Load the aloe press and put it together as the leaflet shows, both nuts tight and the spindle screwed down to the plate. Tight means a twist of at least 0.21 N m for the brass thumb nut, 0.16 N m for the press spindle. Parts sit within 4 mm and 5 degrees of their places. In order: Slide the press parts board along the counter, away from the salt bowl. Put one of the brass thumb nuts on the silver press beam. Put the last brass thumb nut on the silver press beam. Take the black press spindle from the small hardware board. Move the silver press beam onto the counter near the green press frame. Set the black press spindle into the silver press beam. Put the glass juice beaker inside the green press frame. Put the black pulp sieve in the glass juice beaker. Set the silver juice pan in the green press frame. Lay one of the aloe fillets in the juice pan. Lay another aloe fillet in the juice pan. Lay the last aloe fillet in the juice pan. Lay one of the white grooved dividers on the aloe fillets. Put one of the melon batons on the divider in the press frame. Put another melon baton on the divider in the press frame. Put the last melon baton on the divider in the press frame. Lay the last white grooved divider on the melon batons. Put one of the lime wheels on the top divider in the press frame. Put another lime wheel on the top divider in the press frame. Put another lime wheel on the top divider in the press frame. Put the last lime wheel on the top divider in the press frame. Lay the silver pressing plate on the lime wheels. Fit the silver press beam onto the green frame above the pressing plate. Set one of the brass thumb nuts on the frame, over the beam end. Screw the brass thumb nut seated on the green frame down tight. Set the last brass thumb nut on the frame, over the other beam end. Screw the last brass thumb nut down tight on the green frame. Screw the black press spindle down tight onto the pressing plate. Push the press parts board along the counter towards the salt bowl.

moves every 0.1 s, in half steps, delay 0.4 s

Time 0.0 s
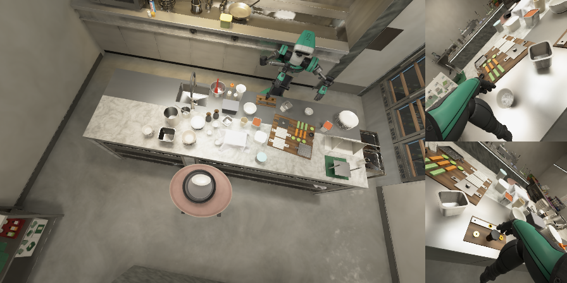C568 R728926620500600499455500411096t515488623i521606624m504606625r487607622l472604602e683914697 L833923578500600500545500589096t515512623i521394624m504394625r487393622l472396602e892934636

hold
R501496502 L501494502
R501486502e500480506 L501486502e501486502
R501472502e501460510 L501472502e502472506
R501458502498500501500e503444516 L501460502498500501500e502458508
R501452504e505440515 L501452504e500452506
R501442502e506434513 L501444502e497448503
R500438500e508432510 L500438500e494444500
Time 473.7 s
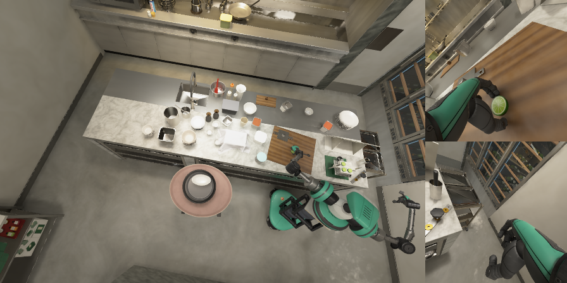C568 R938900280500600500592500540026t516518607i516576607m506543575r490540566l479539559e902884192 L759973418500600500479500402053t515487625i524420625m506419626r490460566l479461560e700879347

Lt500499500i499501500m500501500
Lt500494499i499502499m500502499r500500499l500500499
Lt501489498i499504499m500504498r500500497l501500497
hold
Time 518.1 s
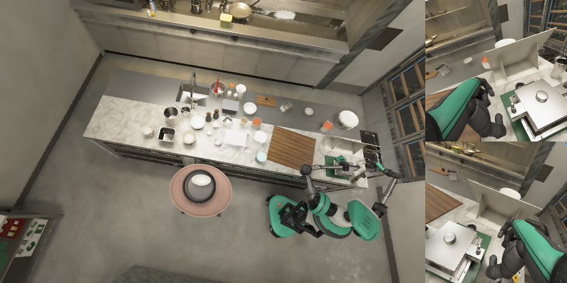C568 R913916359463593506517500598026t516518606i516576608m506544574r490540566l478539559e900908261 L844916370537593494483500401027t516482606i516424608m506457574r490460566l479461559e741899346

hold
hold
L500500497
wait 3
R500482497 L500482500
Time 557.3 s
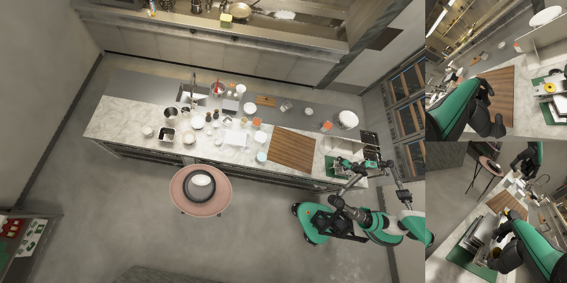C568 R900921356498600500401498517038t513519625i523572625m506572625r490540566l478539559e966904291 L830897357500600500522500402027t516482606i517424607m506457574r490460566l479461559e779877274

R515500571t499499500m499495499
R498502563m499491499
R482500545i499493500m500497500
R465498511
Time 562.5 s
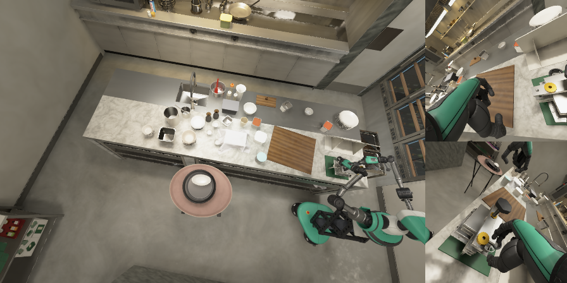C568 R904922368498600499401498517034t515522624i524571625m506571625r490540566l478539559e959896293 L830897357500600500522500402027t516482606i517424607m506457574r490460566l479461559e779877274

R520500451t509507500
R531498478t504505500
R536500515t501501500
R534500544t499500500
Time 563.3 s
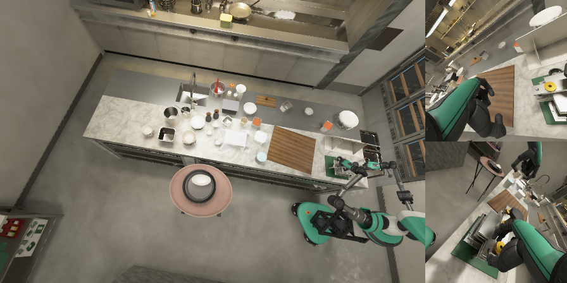C568 R905921356498600500401498516036t516522624i524572625m507576626r490540566l478539559e970907289 L829897356500600500522500402027t516482606i517424607m506457574r490460566l479461559e779877274

R464498501i500498500m500501500
R460498471m500501501
R471498445i500501500e537536491
R487500435
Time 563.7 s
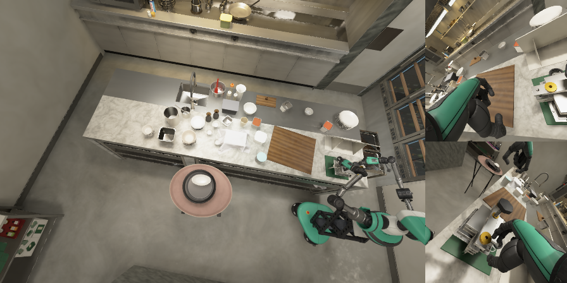C568 R906921367498600499401498517035t515522624i524573625m506571625r490540566l478539559e961898293 L829897357500600500522500402027t516482606i517424607m506457574r490460566l479461559e779877274

R506500437
R519498449t509507500
R532498480
R536500511t501501500
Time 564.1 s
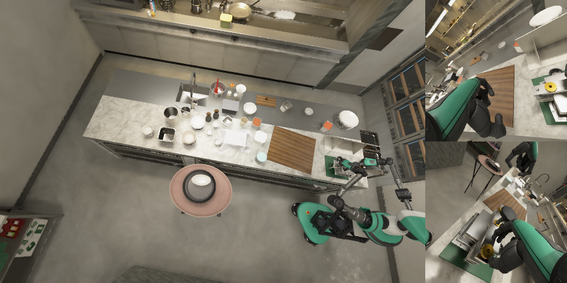C568 R900921362499600501401499517038t508518624i524572625m506572626r490540566l478539559e961900292 L829897357500600500522500402027t516482606i517424607m506457574r490460566l479461559e779877274

R532502544t499500500
R525500565
R511500571m499493498
R496500561i499494500m499493498
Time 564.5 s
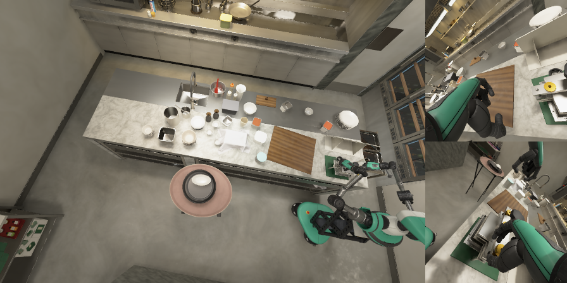C568 R903921354498600501401498517034t516522624i523572625m506572626r490540566l478539559e970907289 L830897357500600500522500402027t516482606i517424607m506457574r490460566l479461559e779877274

R476500533i499492499m500499499
R462498503i500498500
R462496469
R469498446i500501500m500501501
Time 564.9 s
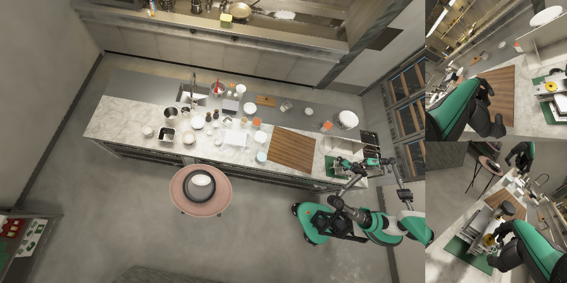C568 R907921365498600499401498516036t515522624i524575625m507572625r490540566l478539559e965900292 L829897357500600500522500402027t516482606i517424607m506457574r490460566l479461559e779877274

R489500435
R505500435e554538483
R520500451t509507500
R531500478
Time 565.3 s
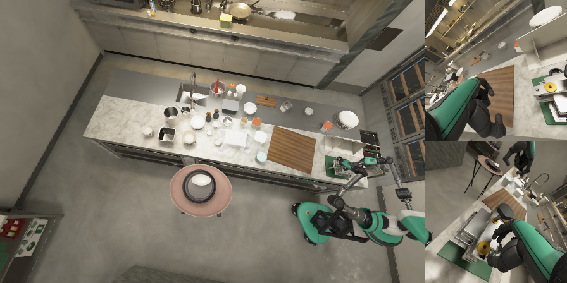C568 R900921364499600500401499517034t514522624i524571625m506572625r490540566l478539559e959898293 L829897357500600500522500402027t516482606i517424607m506457574r490460566l479461559e779877274

R536500513t501501500
R534500544t499500500
R523500566
R511502571m499492498
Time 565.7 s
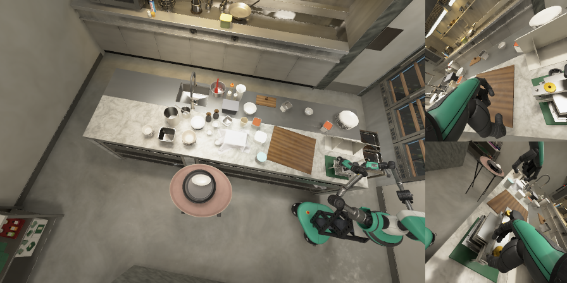C568 R902921354499600501401498517035t516522624i524572625m506572626r490540566l478540559e969906290 L830897357500600500522500402027t516482606i517424607m506457574r490460566l479461559e779877274

R494502559m499492498
R476500535i499493499m500498499
R464496501i500498500m500501500
R460496471
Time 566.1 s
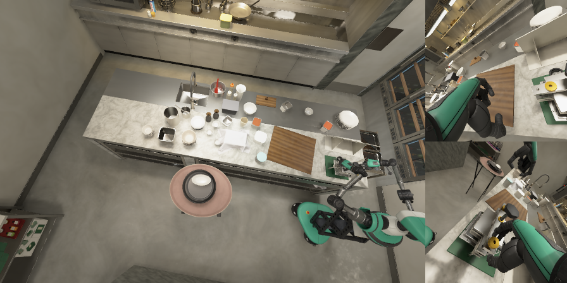C568 R906921362498600500401498516039t515522624i525579626m507574626r490540566l478539559e968903291 L829897356500600500522500402027t516482606i517424607m506457574r490460566l479461559e779877274

R471498445i500501500
R487500435
R508500436
R519500447t510507500
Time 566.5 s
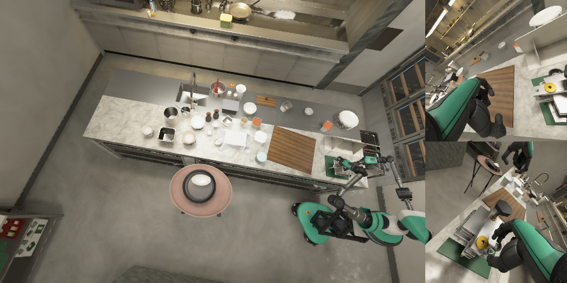C568 R902921367498600499401498517034t515522624i524571625m506571625r490540566l478539559e958896293 L830897357500600500522500402027t516482606i517424607m506457574r490460566l479461559e779877274

R532498480
R538500511t501501500
R534500544
R524502563t499499500
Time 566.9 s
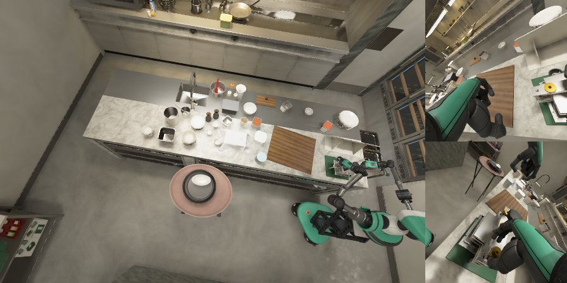C568 R901921356498600501401498517037t514520624i524572625m506572625r490540566l478540559e966905291 L830897357500600500522500402027t516482606i517424607m506457574r490460566l479461559e779877274

R509500571m498491499
R498500561i498494500m499491499
R483500510i498492500m500498500
R479500462i500498500m500501500e527524492
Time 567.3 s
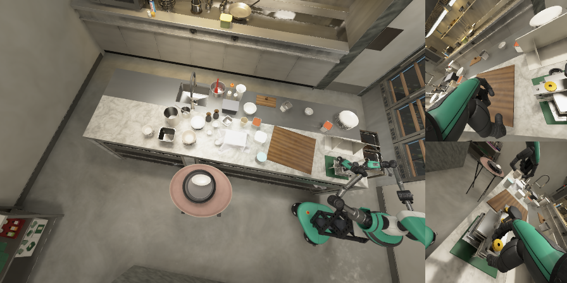C568 R906921358498600500401498516039t516522624i524574625m507580626r490540566l478539559e969906290 L829897356500600500522500402027t516482606i517424607m506457574r490460566l479461559e779877274

R486500455
R495496476
R497498496
hold
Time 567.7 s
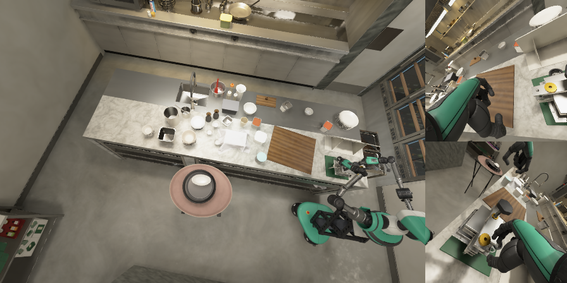C568 R905921365498600499401498517034t515522624i523571626m506570625r490540566l478540559e961898293 L830897357500600500522500402027t516482606i517424607m506457574r490460566l479461559e779877274

hold
hold
R497500496500500498500
R495502495t500502500i500497500m500497500
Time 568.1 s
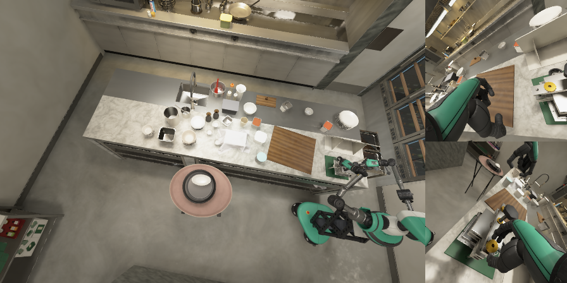C568 R904921361499600500401499517035t515522624i524571625m506572625r490540566l478540559e966902291 L830897356500600500522500402027t516482606i517424607m506457574r490460566l479461559e779877274

Rt500504500i500495500m500495500
Rt500504500i500495500m500495500
R500500500t500504500i500495500m500495500
Rt499499500i500495500m500495500
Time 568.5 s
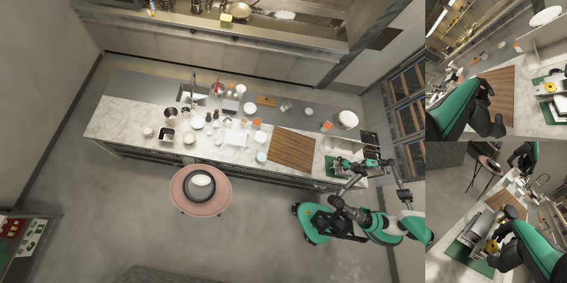C568 R903922361499600500401499517035t515522624i524571625m506572625r490540566l478539559e965902292 L830897357500600500522500402027t516482606i517424607m506457574r490460566l479461559e779877274

Ri500499500m500495500
Rm500495500
Rt500505499i499496499m500498499
Rt501513497i499492498m500495497r500500498l501500498
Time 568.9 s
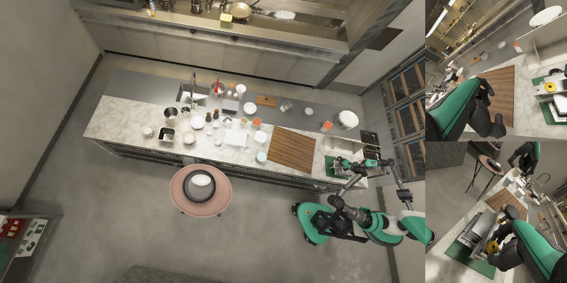C568 R903922361499600500401499517026t515524624i524565626m506565625r490540566l478540559e965902292 L830897357500600500522500402027t516482606i517424607m506457574r490460566l479461559e779877274

Rt502517496i499491497m500493496r500500497
Rt502518495i499490497m500492496l501500497
Rt502517496i498490497m500493497r500500497
Rr500500497l500500498
Rr500500497l500500498
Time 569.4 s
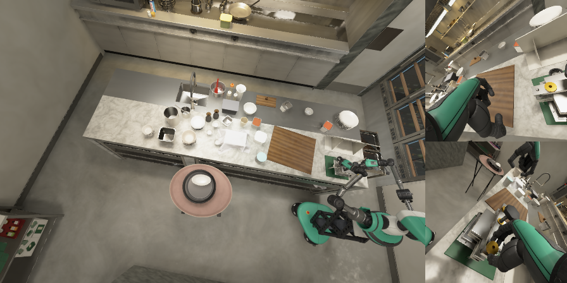C568 R903922361499600500401499517023t515525624i524564625m506562625r490540565l479539559e965902292 L829897357500600500522500402027t516482606i517424607m506457574r490460566l479461559e779877274

Rr500500497l500500498
hold
R500498498500516500500r499501498l500501498
R500498498500544498500
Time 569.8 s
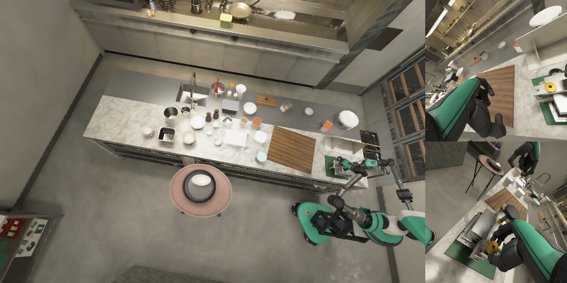C568 R903922361499600500401499517021t515526624i524564625m506561624r491540561l479540556e965902292 L829897357500600500522500402027t516482606i517424607m506457574r490460566l479461559e779877274

R500500498500566500500
R500500500502574500500r500501499l500501498
R498500500500574500500t507520495i498490497m499492497
R498500500500574500500t509522493i498488496m499491496r500501499
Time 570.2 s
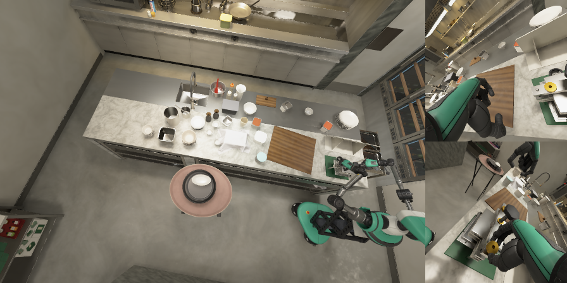C568 R903922361500600500402500520021t514526624i524564625m506561625r490540558l479540553e966903291 L829897357500600500522500402027t516482606i517424607m506457574r490460566l479461559e779877274

R498500500500576500500t511525493i498487496m499489496r500501499
R496500499500576500500t511525492m500491496r500501499
R494498497500576500500t512524492m500494497r500501499
R492498497500574500500i496487495
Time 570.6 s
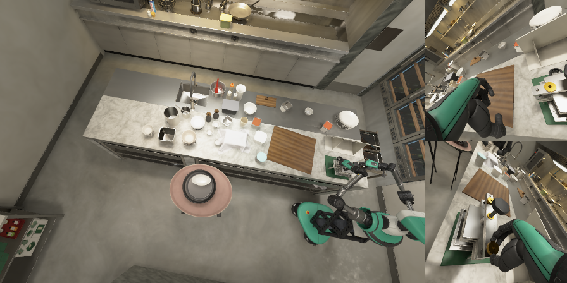C568 R903922361500600500422500563021t509526624i524563625m506561625r490541557l478541551e973907289 L830897357500600500522500402027t516482606i517424607m506457574r490460566l479461559e779877274

R490498497500560500500t515522493i496486495m500495498
R485498496500532500500
Rt518521493i498486495m500498500
hold
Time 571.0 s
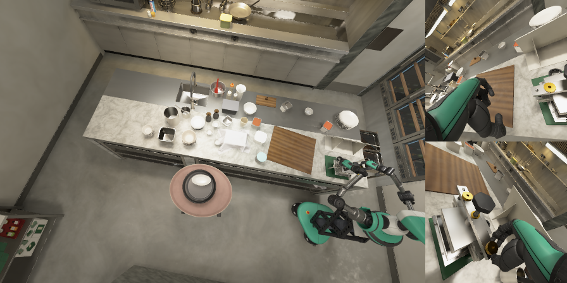C568 R904922361500600500464500593016t508529623i525562625m506558623r490542556l478542551e973907288 L830897357500600500522500402027t516482606i517424607m506457574r490460566l479461559e779877274

Rt520521493
R496498499500500500500
Rt520521493i497485494
Rm500496498
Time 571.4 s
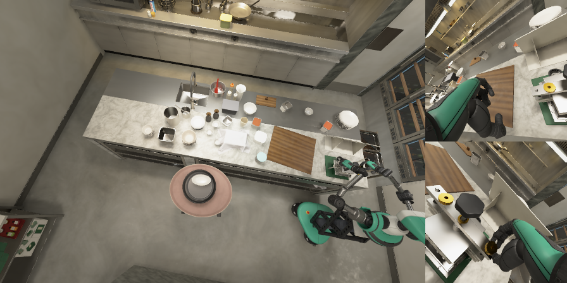C568 R905922361500600501491499600013t506531622i524561625m506555623r490543556l478542551e970907289 L830897357500600500522500402027t516482606i517424607m506457574r490460566l479461559e779877274

Rt516520493
hold
Rt511513496i498491497m500500499
Rt502503499i500498499m500501500
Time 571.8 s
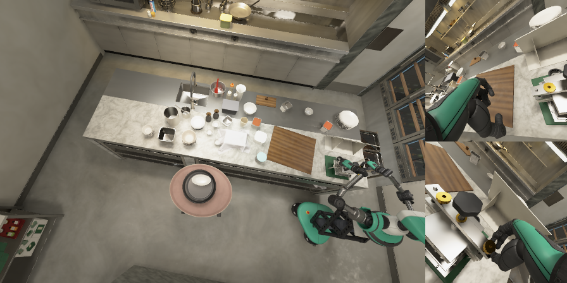C568 R906922361500600501491499600011t511531623i524561625m506554622r490543556l478542551e971907289 L830897357500600500522500402027t516482606i517424607m506457574r490460566l479461559e779877274

Rt500499500i500501500m500502501
Rt501499500i500501500m500503501
Rt503499500i500502500m500503501
Rt504499500i500502500m500504501
Rt506494501i500507500m500512502r500499502l500499501
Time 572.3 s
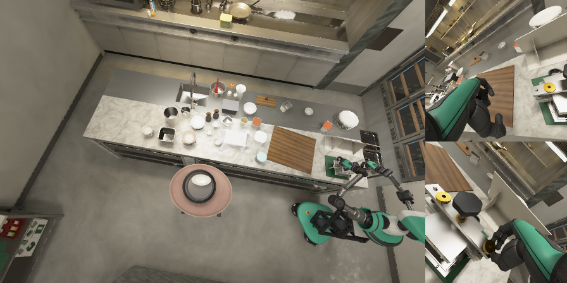C568 R906922361500600501491499600011t510531623i523562625m506551620r490543556l478542551e971907289 L830897357500600500522500402027t516482606i517424607m506457574r490460566l479461559e779877274

R494500499t508488501i500512500m500520502r500497503l501497503
Rt509487501m500520502r500498506l501498505
Rt505492501m501511502r500499504
Rt500499500i500502500r500500503l500500502
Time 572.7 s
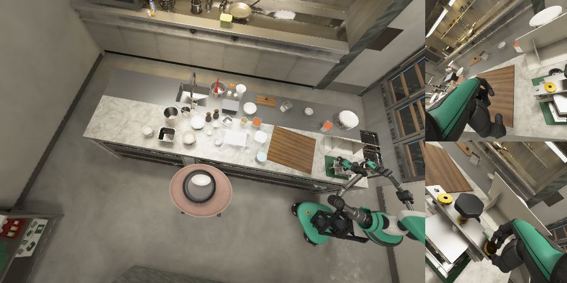C568 R905922361500600501491499600017t507527623i524564625m506555622r490543556l478542551e970907289 L830897357500600500522500402027t516482606i517424607m506457574r490460566l479461559e779877274

Rt498503500r500500502l500500502
Rr500500502
Rr500500502l500500502
Rr500500502
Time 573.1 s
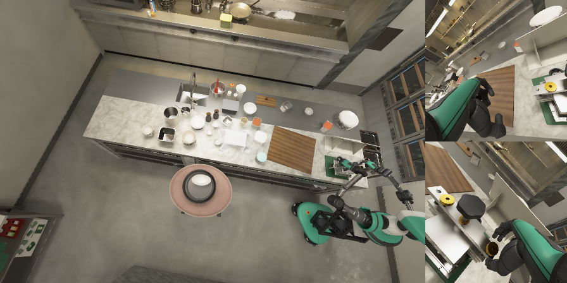C568 R904922361500600501491499600047t517514624i524576625m506577625r490540561l479539555e970907289 L829897357500600500522500402027t516482606i517424607m506457574r490460566l479461559e779877274

Rr500500502l500500502
hold
Rr500500501
hold
hold
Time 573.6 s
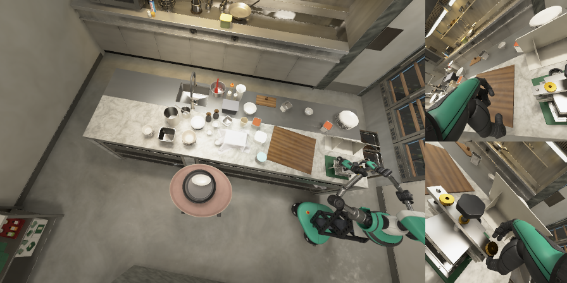C568 R904922361500600501491499600045t515516624i524576625m507577625r490540565l478539558e970907289 L829897357500600500522500402027t516482606i517424607m506457574r490460566l479461559e779877274

R500498500500498500500
hold
R502498500
R502500500
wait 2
R496486499
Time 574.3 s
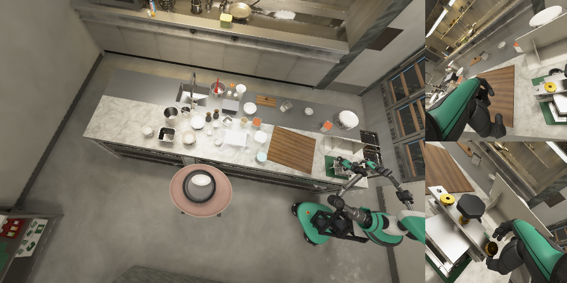C568 R904922361500600501490499599045t515516624i524576625m507577625r490540566l478539559e970907289 L829897357500600500522500402027t516482606i517424607m506457574r490460566l479461559e779877274

R490470497
R488468498500490500500
R492482497498474498500
R498494498498462500500
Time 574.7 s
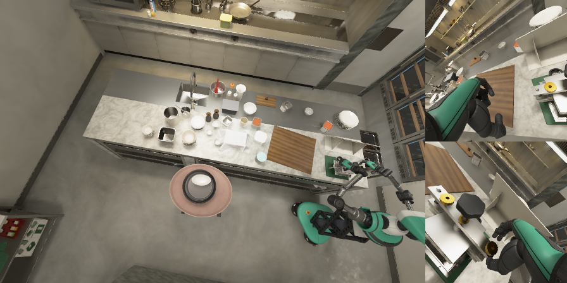C568 R904922361500600501490499599045t515516624i524576625m507577625r490540566l478539559e970907289 L830897357500600500522500402027t516482606i517424607m506457574r490460566l479461559e779877274

R502498500500458500500
R502500500500456500500
R500498500500456500500
R498498500500456502500
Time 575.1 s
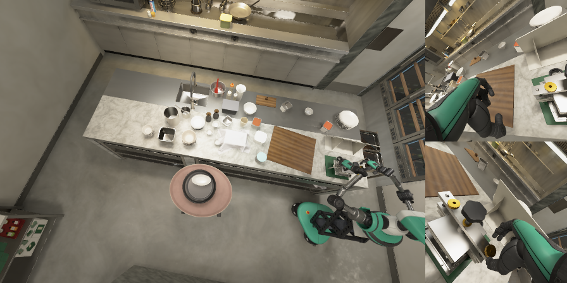C568 R902917361500600500479500598045t515517624i524576625m507577625r490540566l478539559e969905290 L829897357500600500522500402027t516482606i517424607m506457574r490460566l479461559e779877274

R498498498500456502500
R498500498500456500500
R500498500500456500500
R498498500500456500500
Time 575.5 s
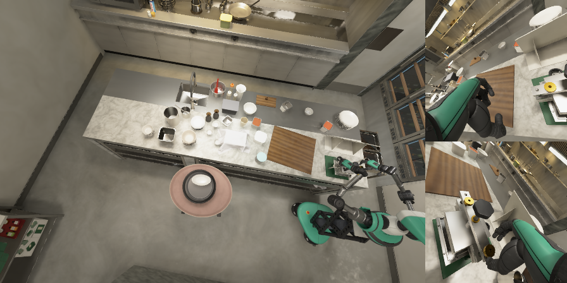C568 R902917361500600500454500589045t515517624i524576625m507577625r490540566l478539559e971905289 L830897357500600500522500402027t516482606i517424607m506457574r490460566l479461559e779877274

R500498500498456500500
R498498498498456500500
R498498498500456500500
R498498500500458502500
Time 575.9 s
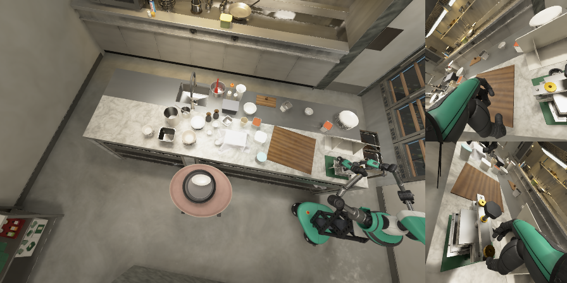C568 R902917361500600500426500567045t515517624i524576625m507577625r490540566l478539559e971905289 L830897357500600500522500402027t516482606i517424607m506457574r490460566l479461559e779877274

R498498500500458500500
R500500500500462500500
R500498498500468500500
R500500500500480500500
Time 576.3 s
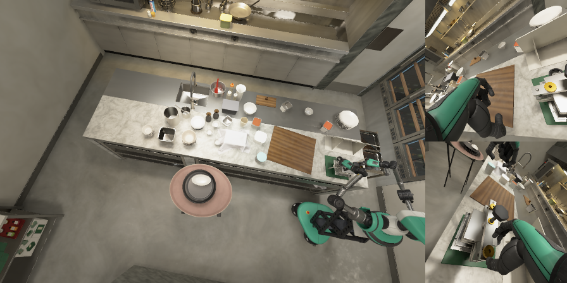C568 R901917361500600499411501545045t515517624i524576625m507577625r490540566l478539559e968903291 L829897357500600500522500402027t516482606i517424607m506457574r490460566l479461559e779877274

hold
hold
hold
hold
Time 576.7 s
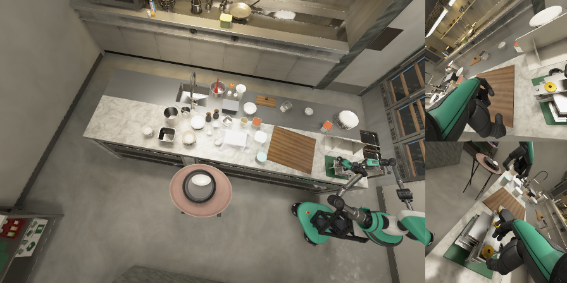C568 R901917361500600499402500520045t515517624i524576625m507577625r490540566l478539559e963900292 L829897357500600500522500402027t516482606i517424607m506457574r490460566l479461559e779877274

R506510497
R510520497
R512526496
R510524499
R506514499
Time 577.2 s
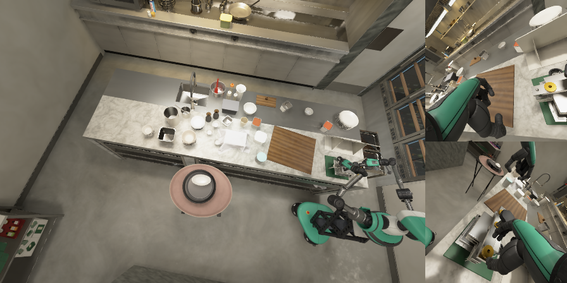C568 R901917361500600500401500517045t515517624i524576625m507577625r490540566l478539559e962899292 L830897357500600500522500402027t516482606i517424607m506457574r490460566l479461559e779877274

hold
hold
Rt500502500i500498500m500497500
Rt500505500i500496500m500495500
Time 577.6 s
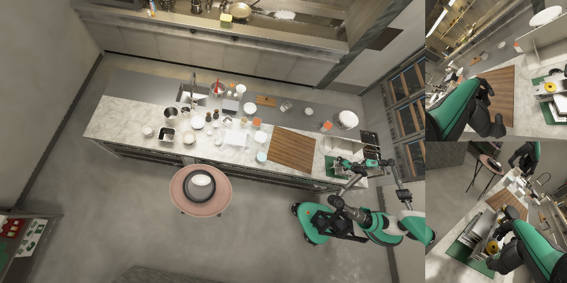C568 R903921360500600500401500517045t515517624i524576625m507577625r490540566l478539559e964903292 L830897357500600500522500402027t516482606i517424607m506457574r490460566l479461559e779877274

Ri500496500m500495500
Rt500504500i500496500m500495500
R500500498t500503500i500496500m500495500
Rt500503500i500496500m500495500
Rt500503500i500496500m500495500
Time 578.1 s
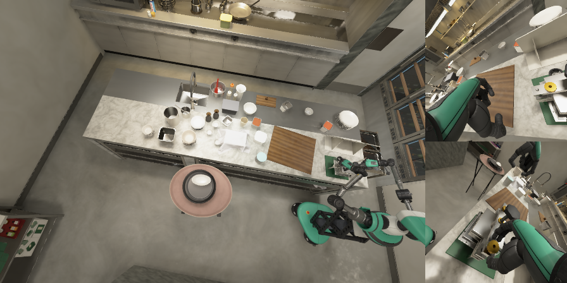C568 R903922360500600500401500517039t515520624i524573625m507573625r490540566l478539559e965903291 L829897357500600500522500402027t516482606i517424607m506457574r490460566l479461559e779877274

Rt500504500i500496500m500495500
Rt500504500i500496500m500497500
Rt500504500i500501500m500500499
Rt500504499i500499499m499496498
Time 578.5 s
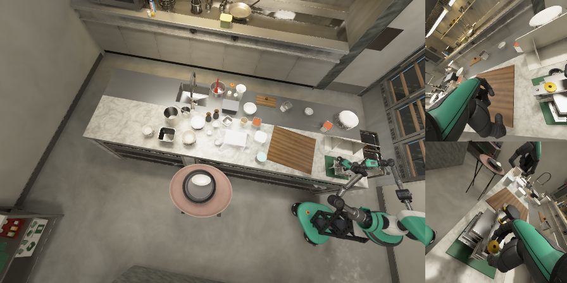C568 R903922360500600500401500517030t515523624i524569625m507568625r490540566l478539559e965903291 L829897357500600500522500402027t516482606i517424607m506457574r490460566l479461559e779877274

Rt501513496i499494498m499492497r500501498l501500498
Rt502521493i498488497m499487495r500500497
Rt502523493i498487497m500486495r500500497l501501497
Rr500500497
Rr500500497l501500498
Rt503523492r500500497l500500498
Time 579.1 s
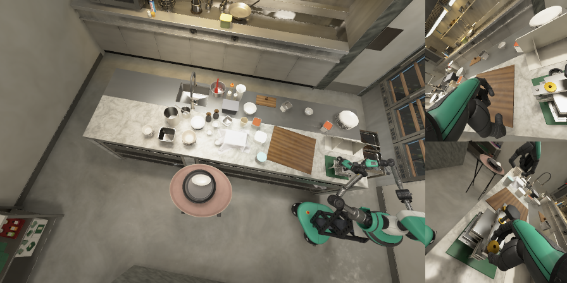C568 R903922360500600500401500517023t515527624i524567625m506565625r490540565l478539559e965903291 L829897357500600500522500402027t516482606i517424607m506457574r490460566l479461559e779877274

Rr500500497l500500498
hold
Rr500501497l500501498
R500498500502516500500
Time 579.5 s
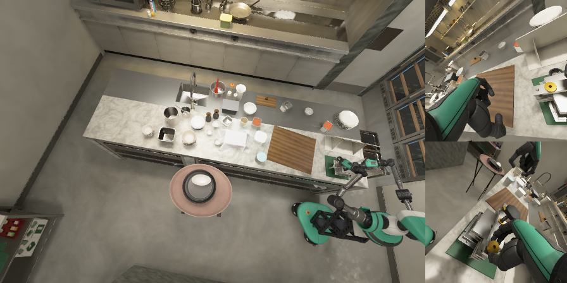C568 R903922360500600500401500517022t515528624i524565625m507564625r490540561l479540556e965903291 L829897357500600500522500402027t516482606i517424607m506457574r490460566l479461559e779877274

R500500500502544500500e533516490
R500500500500566500500r499501499l500501499
R500500500500574500500
R500500500500576500500
